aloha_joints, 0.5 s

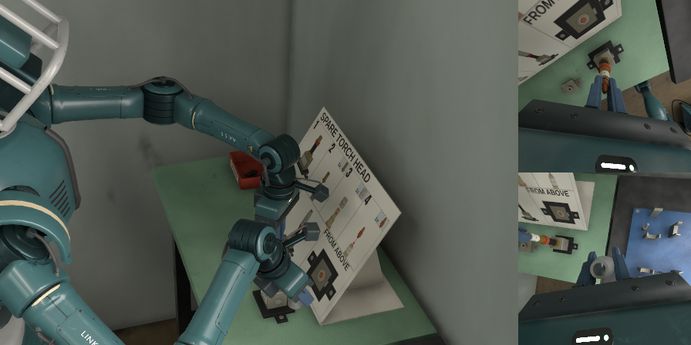R joints 47 46 -40 112 -126 85 24, 525 -206 215, 49 20 -85, 38 -92 0, 26. L joints 84 5 -86 62 -97 90 -164, 540 -4 173, 0 0 -100, -65 -76 0, 11. Torso joints 441. Base. Camera 147 -1245 1239, 22 79 -57, 97 -26 2
[1.465, 0.093, -1.507, 1.090, -1.688, 1.566, -2.861, 0.10, 0.826, 0.802, -0.696, 1.959, -2.195, 1.487, 0.413, 0.24, 0.441, 0.000, 0.000, 0.000]

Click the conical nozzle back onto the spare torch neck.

[1.459, 0.096, -1.498, 1.094, -1.695, 1.572, -2.434, 0.23, 0.827, 0.802, -0.695, 1.959, -2.194, 1.488, 0.413, 0.00, 0.441, 0.000, 0.000, 0.000]
